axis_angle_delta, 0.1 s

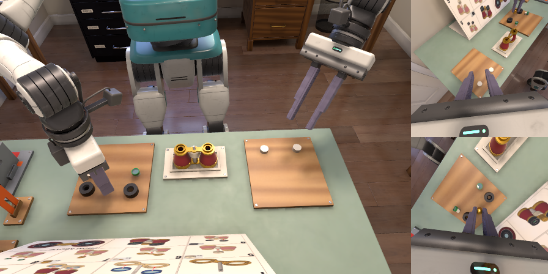R 562 -171 49, 0 0 -100, 88 47 0, 16. L 496 265 117, 41 -46 -79, -74 -67 0, 34. Base. Camera 890 24 559, -64 5 -76, 11 99 -3

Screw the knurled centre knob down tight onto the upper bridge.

right position: -0.5 1.4 3.7; rotation: 0.01 -0.01 1.00 7.0; gripper: 0.0
left position: 0.0 0.0 0.0
